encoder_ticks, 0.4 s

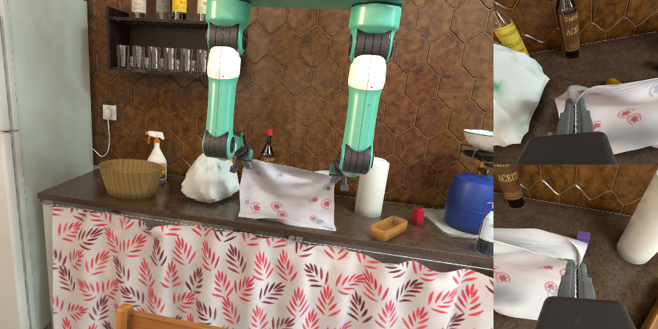R joints 1 -13 100 12 -34 -14, 392 -179 203, 80 10 -59, 12 -99 0, 2. L joints 0 -14 105 9 -38 -12, 392 179 221, 80 -9 -59, -12 -99 -1, 2. Torso joints 490. Base. Camera -1062 -76 602, 95 17 -25, 19 -98 7
2060,1900,3184,2181,1662,1883,2,2054,1892,3241,2151,1619,1914,2,490,0,0,2048

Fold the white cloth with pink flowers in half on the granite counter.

2050,1723,3437,2145,1695,1936,1,2041,1721,3501,2115,1632,1972,0,490,0,0,2048
